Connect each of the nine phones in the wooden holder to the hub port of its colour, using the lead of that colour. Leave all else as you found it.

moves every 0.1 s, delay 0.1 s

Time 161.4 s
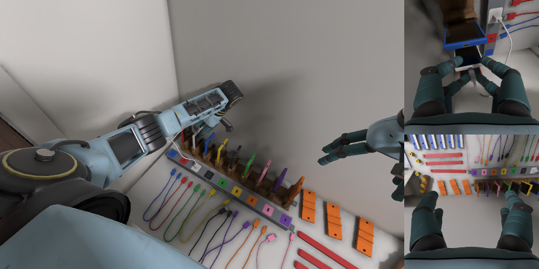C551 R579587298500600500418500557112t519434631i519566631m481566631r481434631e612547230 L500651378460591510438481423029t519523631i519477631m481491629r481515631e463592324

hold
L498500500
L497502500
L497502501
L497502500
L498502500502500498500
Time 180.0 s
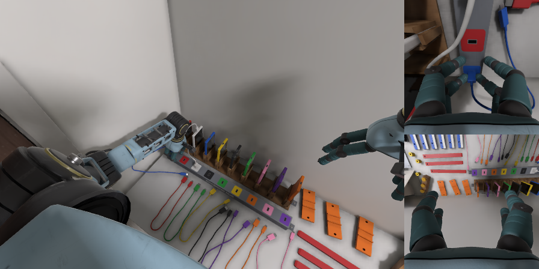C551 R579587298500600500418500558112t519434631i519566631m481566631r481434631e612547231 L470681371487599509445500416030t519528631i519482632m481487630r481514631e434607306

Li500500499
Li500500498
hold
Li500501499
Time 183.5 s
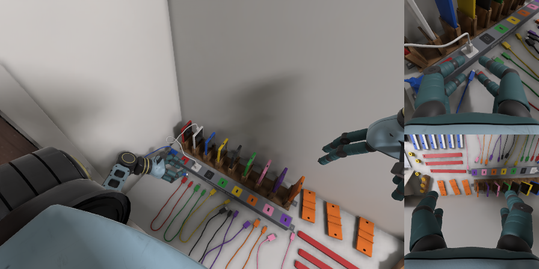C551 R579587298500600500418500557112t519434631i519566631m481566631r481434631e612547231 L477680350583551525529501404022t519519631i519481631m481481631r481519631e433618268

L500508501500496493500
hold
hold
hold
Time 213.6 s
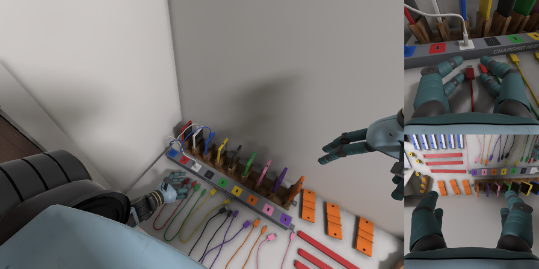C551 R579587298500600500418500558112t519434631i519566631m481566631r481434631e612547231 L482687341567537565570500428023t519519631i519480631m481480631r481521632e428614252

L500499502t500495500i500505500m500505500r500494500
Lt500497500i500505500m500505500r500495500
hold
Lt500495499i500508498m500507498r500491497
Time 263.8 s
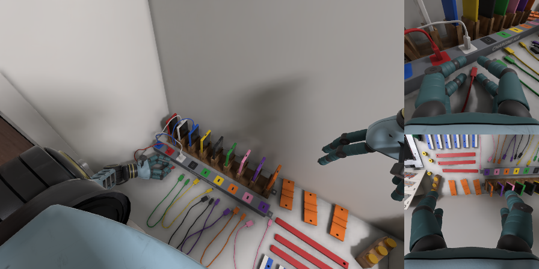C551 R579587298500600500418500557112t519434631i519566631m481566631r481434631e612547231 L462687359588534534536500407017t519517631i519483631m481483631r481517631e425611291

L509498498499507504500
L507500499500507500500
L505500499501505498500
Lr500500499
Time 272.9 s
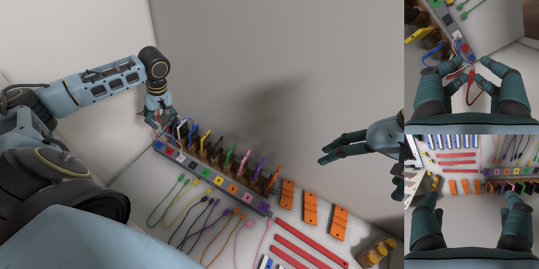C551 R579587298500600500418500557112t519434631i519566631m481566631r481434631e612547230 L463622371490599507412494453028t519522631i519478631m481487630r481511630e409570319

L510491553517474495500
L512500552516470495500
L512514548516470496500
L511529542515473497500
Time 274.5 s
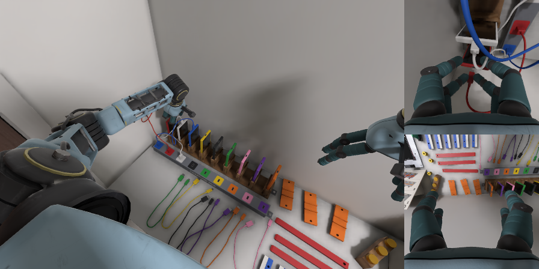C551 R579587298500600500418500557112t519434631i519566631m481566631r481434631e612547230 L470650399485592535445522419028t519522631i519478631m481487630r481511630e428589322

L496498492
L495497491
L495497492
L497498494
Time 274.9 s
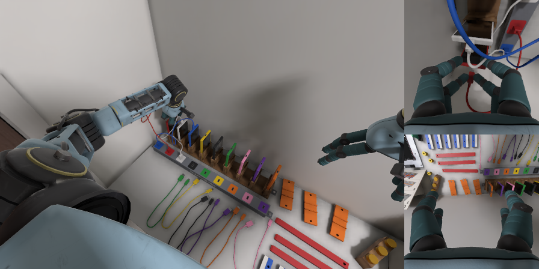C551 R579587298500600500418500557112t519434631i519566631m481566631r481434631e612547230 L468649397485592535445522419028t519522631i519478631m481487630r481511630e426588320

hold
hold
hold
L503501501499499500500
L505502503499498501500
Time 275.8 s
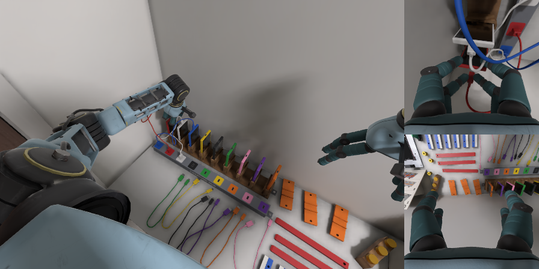C551 R579587298500600500418500557112t519434631i519566631m481566631r481434631e612547230 L470651398483593532447519417028t519522631i519478631m481487630r481511630e431590322

L499501500
hold
hold
hold
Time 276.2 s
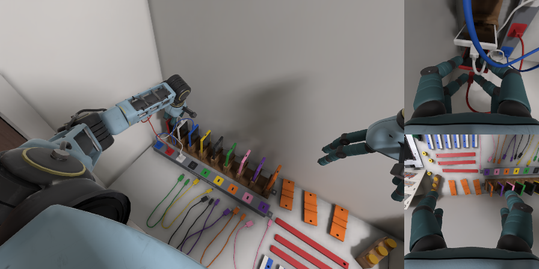C551 R579587298500600500418500557112t519434631i519566631m481566631r481434631e612547230 L470652399482593532448519417028t519522631i519478631m481487630r481511630e431590322

L499501499
L498502500
L497502500
L498502499
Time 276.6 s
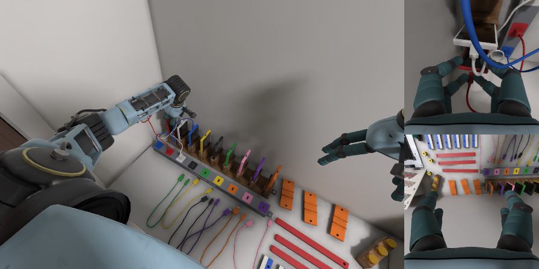C551 R579587298500600500418500557112t519434631i519566631m481566631r481434631e612547230 L469652399482593532447519417028t519522631i519478631m481487630r481510630e431590322

L498502499499500501500
L499503499497500502500
L499503500496500503500
L500503500495500503500
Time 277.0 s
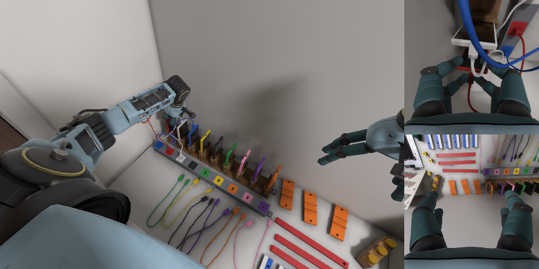C551 R579587298500600500418500557112t519434631i519566631m481566631r481434631e612547231 L469653399481593530447516417028t519522631i519478631m481488630r481510630e433590323

hold
hold
hold
hold
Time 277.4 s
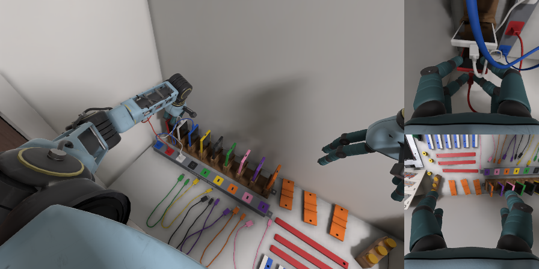C551 R579587298500600500418500557112t519434631i519566631m481566631r481434631e612547231 L469653399479594527447512416028t519522631i519478631m481488630r481510630e434590324

hold
hold
hold
hold
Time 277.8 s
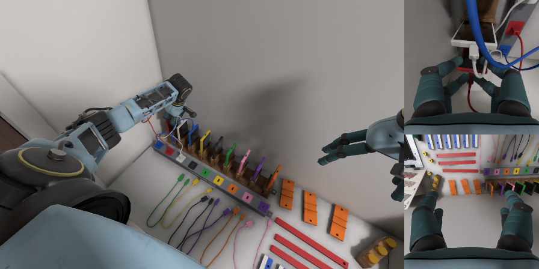C551 R579587298500600500418500557112t519434631i519566631m481566631r481434631e612547231 L469653400479594527447512416028t519522631i519478631m481488630r481510630e435590324

hold
hold
L499500498
L500498498
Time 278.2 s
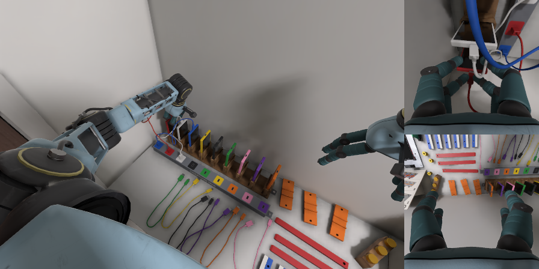C551 R579587298500600500418500557112t519434631i519566631m481566631r481434631e612547231 L469653399479594527447512416028t519522631i519478631m481488630r481510630e435590324

hold
hold
L499500498
L498501498
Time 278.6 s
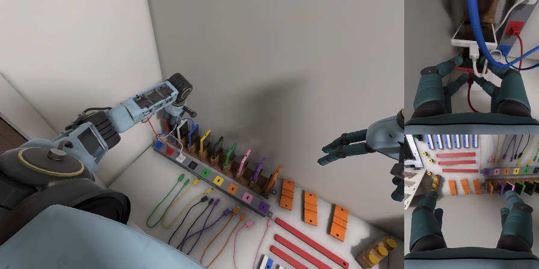C551 R579587298500600500418500557112t519434631i519566631m481566631r481434631e612547230 L469653399479594527447512416028t519522631i519478631m481488630r481510630e434590323

L498503498
L498504499
hold
hold
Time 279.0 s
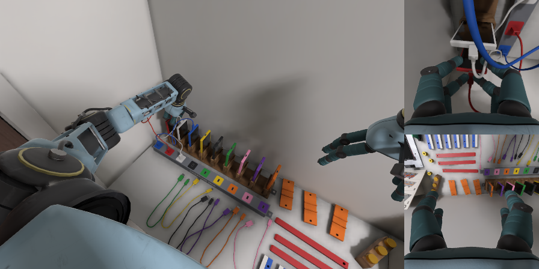C551 R579587298500600500418500558112t519434631i519566631m481566631r481434631e612547231 L469653399479594527447512416028t519522631i519478631m481487630r481510630e434590324

hold
hold
L499500499498500501500
L500498498496500502500
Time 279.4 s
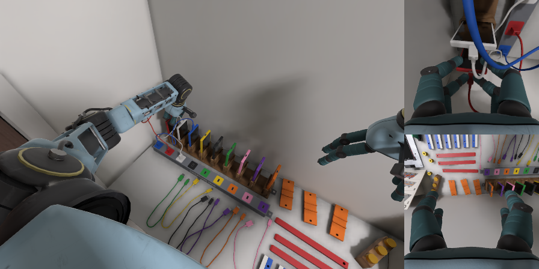C551 R579587298500600500418500557112t519434631i519566631m481566631r481434631e612547231 L469653399478594527447512416028t519522631i519478631m481487630r481510630e435590324

L500497498495500502500
L500497498496500502500
hold
hold
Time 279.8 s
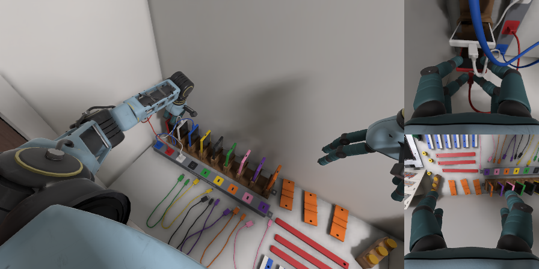C551 R579587298500600500418500557112t519434631i519566631m481566631r481434631e612547230 L469653398476594522446506416028t519522631i519478631m481487630r481510630e437589324

L500498498
hold
hold
L500498499
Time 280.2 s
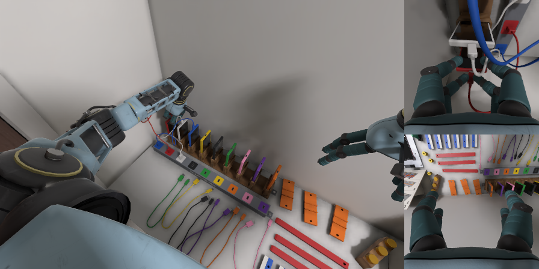C551 R579587298500600500418500557112t519434631i519566631m481566631r481434631e612547230 L469653399476595522446506416028t519522631i519478631m481487630r481510630e437589325

L499497499
hold
hold
hold
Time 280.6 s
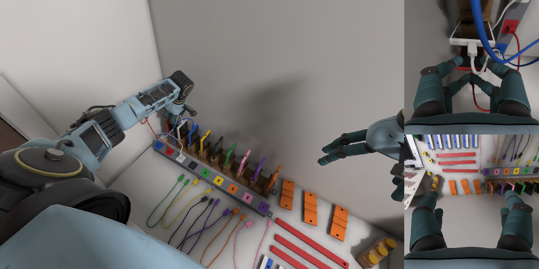C551 R579587298500600500418500557112t519434631i519566631m481566631r481434631e612547230 L469652399476595522446506416028t519522631i519478631m481494628r481503627e437589325

Lm500506497r500494497
hold
Lr500494497
hold
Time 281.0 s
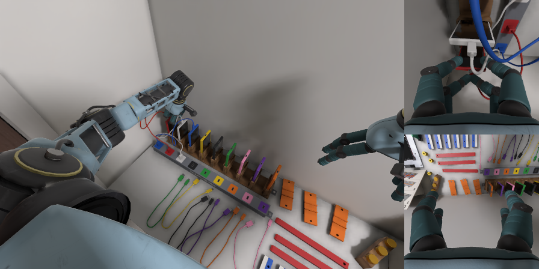C551 R579587298500600500418500557112t519434631i519566631m481566631r481434631e612547230 L469652399476594522446506416028t519522631i519478631m481492628r481504627e437589325

hold
hold
hold
hold
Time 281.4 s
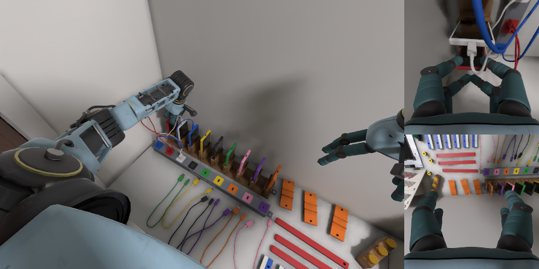C551 R579587298500600500418500557112t519434631i519566631m481566631r481434631e612547230 L469652399476594522446506416028t519522631i519478631m481492628r481504627e437589325

hold
hold
hold
hold
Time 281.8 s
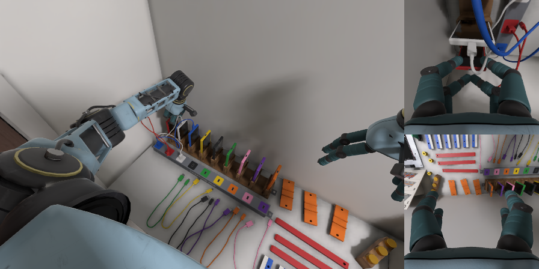C551 R579587298500600500418500557112t519434631i519566631m481566631r481434631e612547230 L469652399476594522446506416028t519522631i519478631m481492628r481504627e437589325

hold
hold
hold
hold
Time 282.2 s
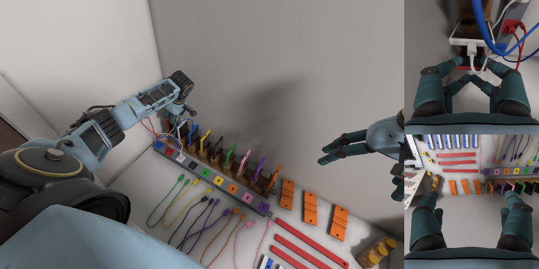C551 R579587298500600500418500557112t519434631i519566631m481566631r481434631e612547230 L469652399476594522446506416028t519522631i519478631m481492628r481504627e437589325

hold
hold
hold
hold
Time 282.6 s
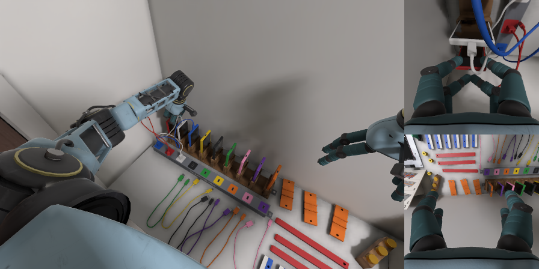C551 R579587298500600500418500557112t519434631i519566631m481566631r481434631e612547230 L469652399476594522446506416028t519522631i519478631m481492628r481504627e437589325

L501489497t500497500i500503500m500495501r500506501
L502478495499501500500t500496500i500504500m500489503r500514504
L504463493498502500500
L504454489497504499500r500510503
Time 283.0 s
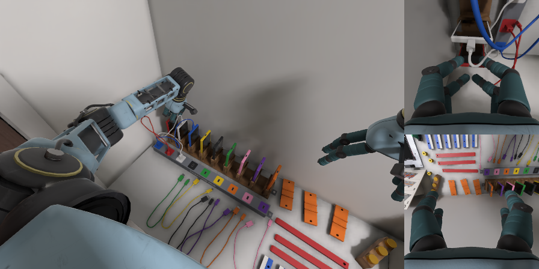C551 R579587298500600500418500557112t519434631i519566631m481566631r481434631e612547230 L470646398476595522445506416022t519519631i519481631m481485630r481514630e435588325

L502449480497507499500
L498451470496510500500
L494465456494515501500
L490481445493519502500
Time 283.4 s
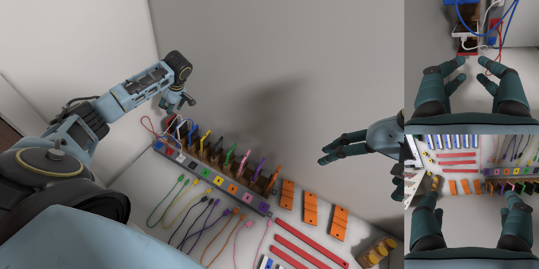C551 R579587298500600500418500557112t519434631i519566631m481566631r481434631e612547230 L470630389479596521436503423021t519518631i519481631m481482631r481518631e426583324

L488500440493522503500
L487515441492522503500
L487530447492521504500
L488540454493518505500
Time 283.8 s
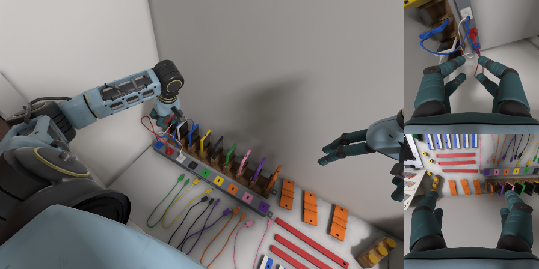C551 R579587298500600500418500557112t519434631i519566631m481566631r481434631e612547230 L465633369481596518418495443021t519518631i519481631m481482631r481518631e411577318

L491544465495515505500
L494541476496511504500
L497532485497507503500
L498523491498504502500
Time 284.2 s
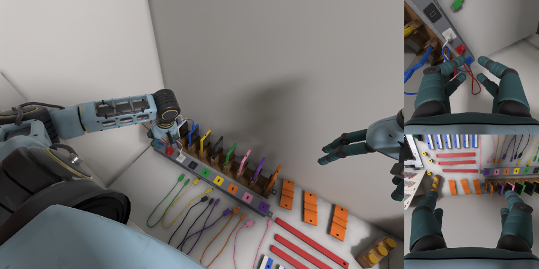C551 R579587298500600500418500557112t519434631i519566631m481566631r481434631e612547230 L463648359478596517411487456021t519518631i519481631m481482631r481518631e409578314

L499513496
hold
L500501498
hold
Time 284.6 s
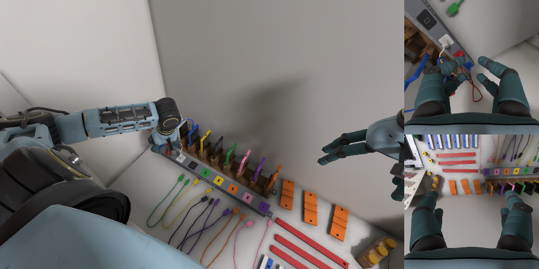C551 R579587298500600500418500557112t519434631i519566631m481566631r481434631e612547230 L462651359478596516410486458021t519518631i519481631m481482631r481518631e409580314

hold
L499505497498500498500
L497513496496501495500
L496523494494502492500
L496530495492502490500
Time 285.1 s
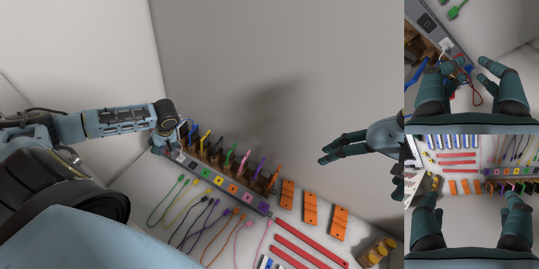C551 R579587298500600500418500557112t519434631i519566631m481566631r481434631e612547230 L462656358482598512409489459021t519518631i519481631m481482631r481518631e408580313

L500535499490503490500
L504538505490504491500
L506533510492504494500
L507527513494503496500
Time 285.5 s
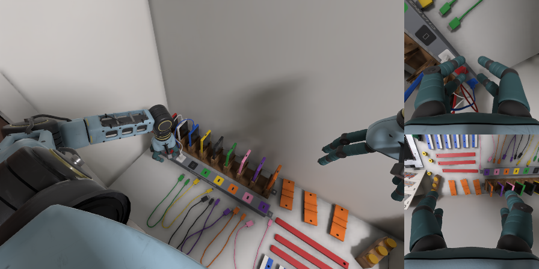C551 R579587298500600500418500558112t519434631i519566631m481566631r481434631e612547230 L463669359493600501407494464021t519518631i519481631m481482631r481518631e412586312

L507518512
L506511509
L503505505500500500500
hold
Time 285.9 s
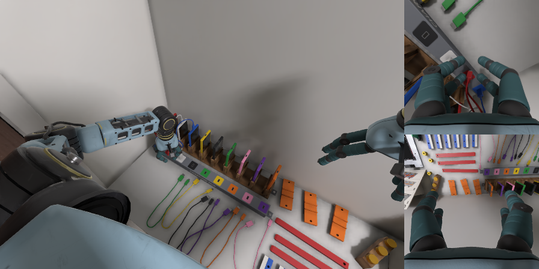C551 R579587298500600500418500557112t519434631i519566631m481566631r481434631e612547230 L465674363495600497406494465021t519518631i519481631m481482631r481518631e417591313

hold
L500499499
hold
hold
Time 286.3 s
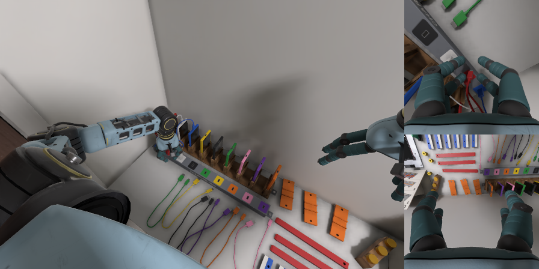C551 R579587298500600500418500557112t519434631i519566631m481566631r481434631e612547230 L465674363495600497406494465021t519518631i519481631m481482631r481518631e418591313

L500501500
L500502501
L501504503
L501506505500499500500
L501507505
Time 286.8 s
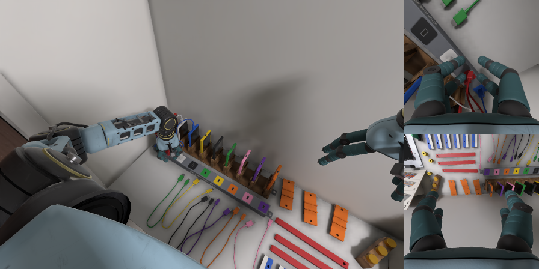C551 R579587298500600500418500557112t519434631i519566631m481566631r481434631e612547230 L465675364495600497406494465021t519518631i519481631m481482631r481518631e419592314

L499506504
L499504503
L499503502501500500500
hold
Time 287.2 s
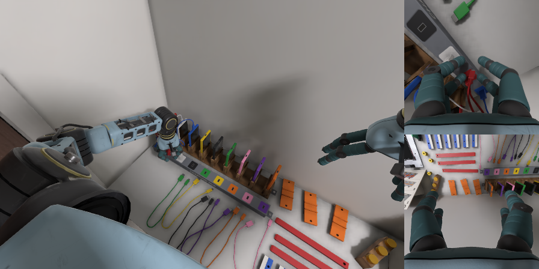C551 R579587298500600500418500557112t519434631i519566631m481566631r481434631e612547230 L465678366495600497407494464021t519518631i519481631m481482631r481518631e421593314

hold
hold
L500500498
hold
L500500498
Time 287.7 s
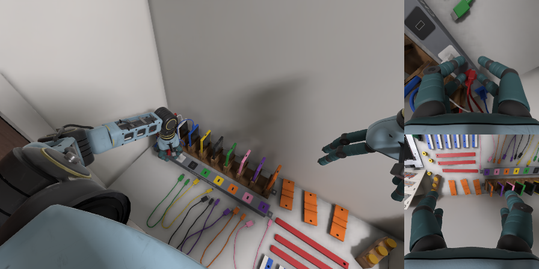C551 R579587298500600500418500557112t519434631i519566631m481566631r481434631e612547230 L465679366495600498407495464021t519518631i519481631m481482631r481518631e421593314

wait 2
Lt500506500m500506501r500494501
Lm500513495r500487495
Lm500513495r500487495
Lm500513495r500487495
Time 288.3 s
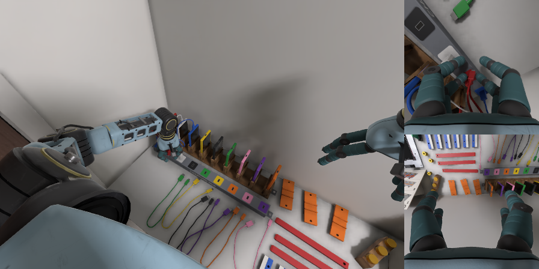C551 R579587298500600500418500557112t519434631i519566631m481566631r481434631e612547230 L465679366495600498407494464025t519523631i519481631m481487630r481512630e421593314

Lm500512494r500488494
hold
hold
Lm500512495
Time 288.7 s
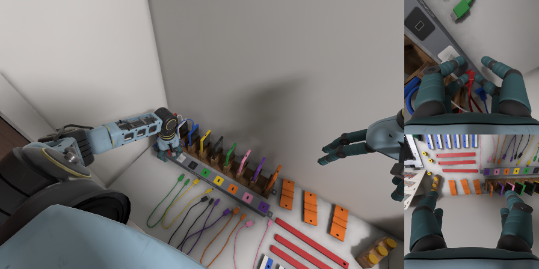C551 R579587298500600500418500557112t519434631i519566631m481566631r481434631e612547230 L465679366495600498407494464026t519524631i519481631m481488629r481512630e421593314

Lr500488495
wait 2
L498492496
L496484493500499500500
L492473491500497500500
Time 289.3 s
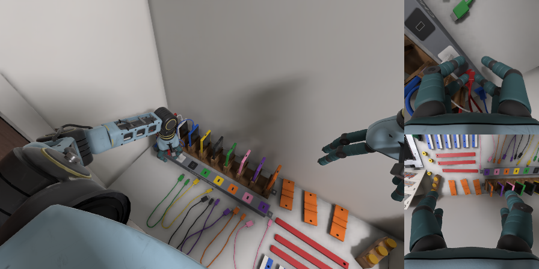C551 R579587298500600500418500557112t519434631i519566631m481566631r481434631e612547230 L464676365495600498407494464026t519524631i519481631m481488629r481512630e419592313

L490466491500495500500
L487459492501493500500
L486455494501490499500
L486453499501487499500e478463502
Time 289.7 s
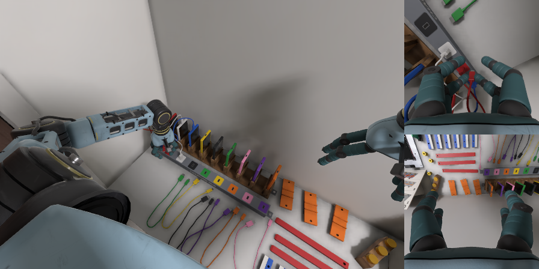C551 R579587298500600500418500557112t519434631i519566631m481566631r481434631e612547230 L460663363495600499410495457027t519524631i519481631m481488629r481512630e410583313

L487452505501485499500
L490453512502484499500
L494455519502484498500
L498460526503483498500
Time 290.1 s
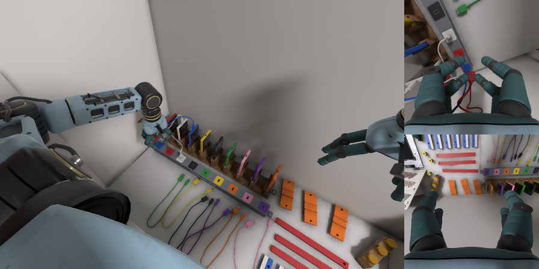C551 R579587298500600500418500557112t519434631i519566631m481566631r481434631e612547230 L456647367497600500420498441027t519524631i519481631m481488629r481512630e405571314

L502465532504483498500
L508472537504484499500
L513480540504485500500
L518488542505487500500
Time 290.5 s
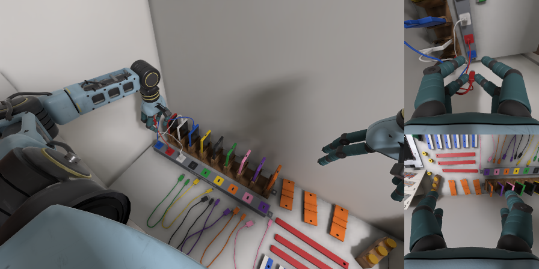C551 R579587298500600500418500557112t519434631i519566631m481566631r481434631e613547230 L458637380498600504433502426026t519524631i519481631m481489629r481512630e411576318

L521496542505489501500
L522507538505491501500
L522518533504493501500
L517526523503495501500
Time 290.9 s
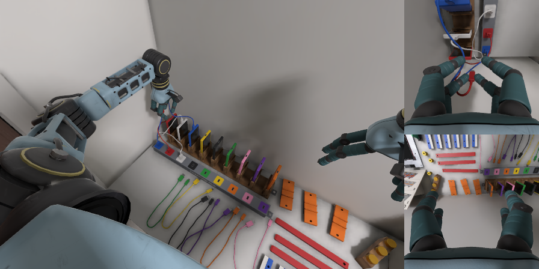C551 R579587298500600500418500558112t519434631i519566631m481566631r481434631e612547230 L465638394497600507443505418026t519524631i519481631m481489629r481512630e426582324

L512528514
L507525507
L504519503
L502511500
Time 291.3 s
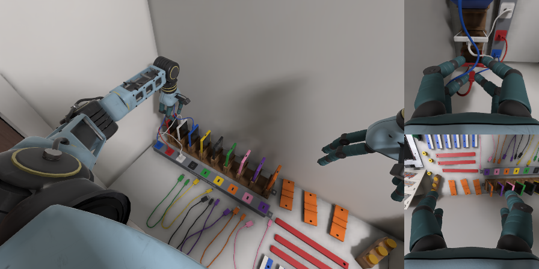C551 R579587298500600500418500557112t519434631i519566631m481566631r481434631e612547230 L468647399497600508445505417026t519524631i519481631m481489629r481512630e434585326

hold
hold
L500499498501500500500
hold
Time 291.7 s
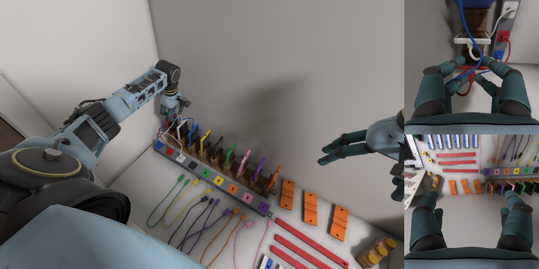C551 R579587298500600500418500557112t519434631i519566631m481566631r481434631e612547230 L469649399497600509445506417026t519524631i519481631m481489629r481512630e435586326

hold
L502500498501502498500
L504501498502503496500
L502502499
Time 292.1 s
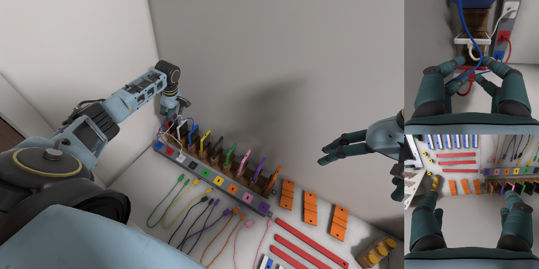C551 R579587298500600500418500557112t519434631i519566631m481566631r481434631e612547230 L469649399499599510444508418026t519524631i519481631m481489629r481512630e434586326

L500502500
hold
hold
hold
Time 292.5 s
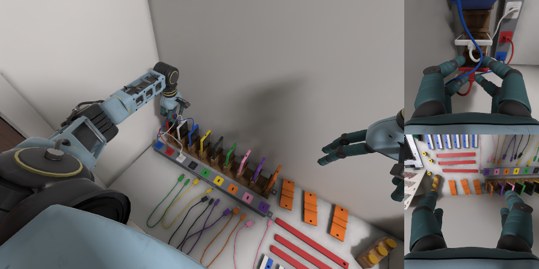C551 R579587298500600500418500557112t519434631i519566631m481566631r481434631e612547230 L469650399500599511443509418026t519524631i519481631m481489629r481512630e434586325

L500499498
L500500498
L499501499
L499502499
L498502499
L499502499
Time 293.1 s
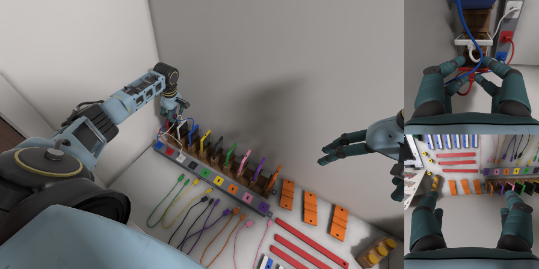C551 R579587298500600500418500557112t519434631i519566631m481566631r481434631e612547230 L469650400500599511443510418026t519524631i519481631m481489629r481512630e434587325

L499503499499500501500
L500503498498500501500
L501503498498500501500
L501503498498500501500
